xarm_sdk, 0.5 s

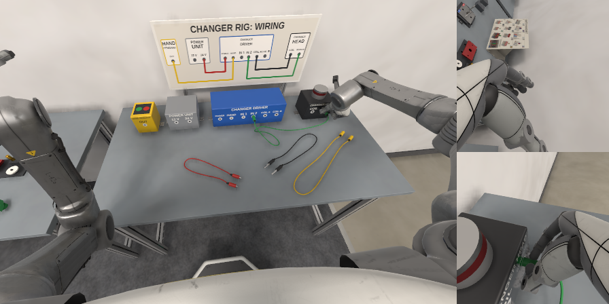R 736 -551 49, 52 20 -83, -1 -97 -25, 0, tips 18 39 122, 19 62 123, 7 48 68, -11 47 60. L 557 449 441, 100 -6 5, -8 -95 31, 104, tips 9 10 133, 25 -112 135, 7 -113 135, -11 -113 131. Base. Head -7 53. Camera 127 -10 627, 60 -7 -80, -12 -99 0
right.set_servo_cartesian([735.6, -551.3, 48.8, -163.5, -29.9, -9.1])
right.set_gripper_position(0)
right.move_thumb(17.9, 39.4, 122.0)
right.move_index(19.5, 61.8, 122.9)
right.move_middle(7.2, 48.3, 67.6)
right.move_ring(-11.1, 47.2, 60.0)
left.set_servo_cartesian([556.7, 449.5, 441.1, 80.2, -71.6, 95.7])
left.set_gripper_position(850)
left.move_thumb(8.8, 9.9, 133.1)
left.move_index(24.9, -112.5, 134.8)
left.move_middle(6.5, -112.5, 135.3)
left.move_ring(-11.4, -113.2, 131.3)
base.move(0.0, 0.0, 0.0)
head.move(-6.9, 52.9)

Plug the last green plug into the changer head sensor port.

right.set_servo_cartesian([738.6, -550.0, 49.4, -163.4, -30.0, -9.0])
right.set_gripper_position(35)
right.move_thumb(16.7, 35.3, 122.0)
right.move_index(18.3, 65.4, 123.0)
right.move_middle(7.2, 48.8, 67.1)
right.move_ring(-11.1, 47.2, 60.1)
left.set_servo_cartesian([557.2, 449.5, 440.8, 80.1, -71.5, 95.8])
base.move(-0.1, 0.0, 0.0)
